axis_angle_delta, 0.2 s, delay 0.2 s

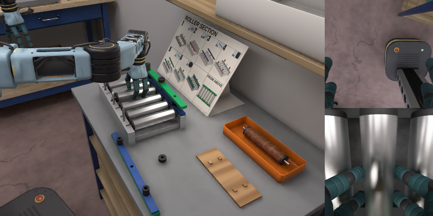R 543 -216 866, -7 3 -100, 32 95 0, 30, tips 19 -23 130, 19 24 130, -19 23 130, -19 -23 130. L 329 291 993, 0 0 -100, 0 -100 0, 112, tips 19 66 131, 19 -66 131, -19 -66 131, -19 66 131. Base. Camera -52 -954 1482, 57 57 -59, 71 -71 0

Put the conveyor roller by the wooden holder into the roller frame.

right position: -0.1 0.0 -0.6; rotation: -0.33 -0.94 0.00 3.7; gripper: 1.5; thumb: 0.0 2.9 -1.3; index: 0.0 -4.5 -2.8; middle: 0.0 -4.5 -2.8; ring: 0.0 4.4 -2.9
left position: 0.0 0.0 0.0
base: 0.0 0.0 0.0
